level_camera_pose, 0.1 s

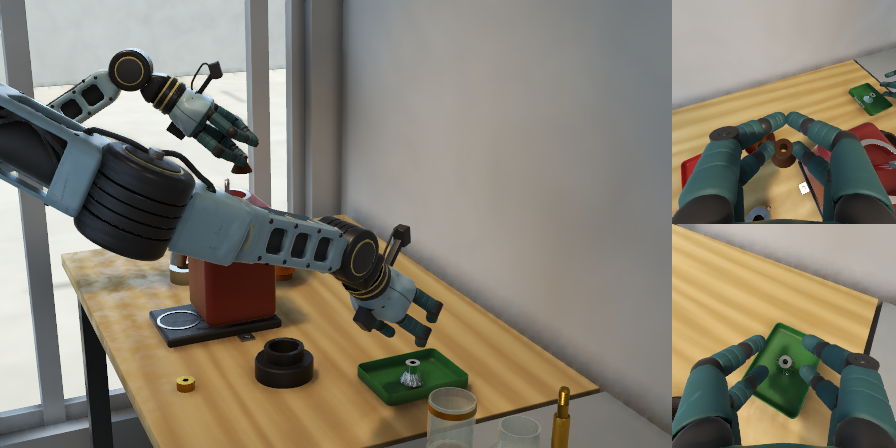R 103 546 1171, 43 70 57, 80 0 -59, 35, tips 19 -26 131, 19 26 131, -19 25 131, -19 -25 131. L -147 388 1504, 81 59 3, 4 0 -100, 0, tips 19 9 128, 19 -5 127, -19 -16 131, -19 15 131. Base. Camera 642, 0 33 95, 100 -1 0
R526637543543570557580500441035t500500500i500500500m500500500r500500500 L463597626581559503504500400000t500500500i500500500m500500500r500500500 B500500500

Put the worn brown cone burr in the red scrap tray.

R527638543544570557579500439035t500499500 L463608641579559515519500402000t500499500i500501499m500512495r500488495
